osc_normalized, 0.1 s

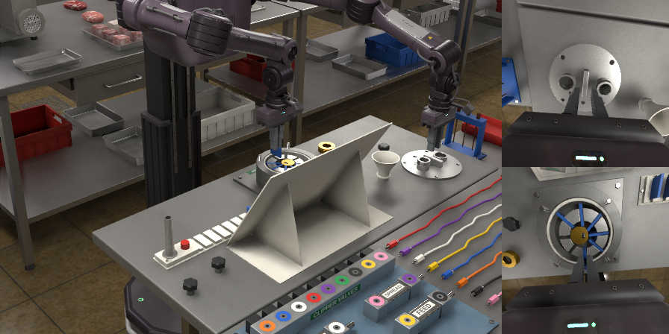R 339 41 111, 1 0 -100, -1 -100 0, 5. L 589 451 70, 0 0 -100, 3 -100 0, 21. Base. Camera 1596 -1192 1013, -65 59 -49, 67 75 1

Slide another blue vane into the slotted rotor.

[0.000, 0.001, -0.018, 0.000, 0.000, 0.000, 1.00, 0.000, 0.000, 0.000, 0.000, 0.000, 0.000, 0.61, 0.000, 0.000, 0.000]
